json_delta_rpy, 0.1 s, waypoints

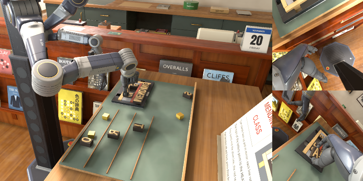R 419 -42 85, -1 3 -100, -19 98 3, 24, tips 15 20 124, 15 72 125, 7 45 63, -10 43 56, -22 42 51. L 164 126 -9, -52 -22 -82, -84 -3 54, 96, tips 15 12 123, 21 -106 124, 4 -106 125, -13 -107 122, -28 -104 102. Base. Camera 707 -953 645, -22 83 -51, 96 27 3

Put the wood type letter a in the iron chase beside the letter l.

{"right": {"position": {"x": -0.3, "y": 29.3, "z": -1.0}, "rotation": {"roll": -0.2, "pitch": 0.1, "yaw": -37.4}, "grip": 0.10, "thumb": {"thumb_x": 1.0, "thumb_y": 11.3, "thumb_z": -1.9}, "index": {"index_x": 1.3, "index_y": -11.1, "index_z": -2.2}, "middle": {"middle_x": 0.0, "middle_y": 0.1, "middle_z": 0.7}, "ring": {"ring_x": -0.1, "ring_y": 0.6, "ring_z": -0.3}, "little": {"little_x": 0.3, "little_y": 0.2, "little_z": -0.3}}, "left": {"position": {"x": 0.4, "y": 0.2, "z": 0.0}, "rotation": {"roll": 0.3, "pitch": -0.4, "yaw": 0.0}}}
